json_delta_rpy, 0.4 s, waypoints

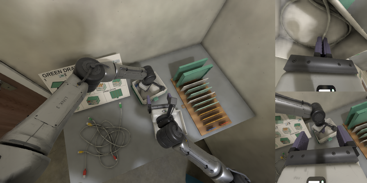R 439 -14 267, 87 39 -32, 41 -91 -1, 85. L 579 71 45, 0 0 -100, -94 34 0, 3. Base. Head 17 66. Camera 217 18 802, 39 12 -91, 29 -96 0

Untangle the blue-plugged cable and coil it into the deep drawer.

{"right": {"position": {"x": -0.2, "y": -0.2, "z": 0.3}}, "left": {"position": {"x": 12.3, "y": 3.0, "z": 4.4}, "rotation": {"roll": 0.0, "pitch": 0.1, "yaw": 17.0}, "grip": 0.00}, "base": {"forward": 0.1, "left": -0.1, "turn_left": 0.0}}
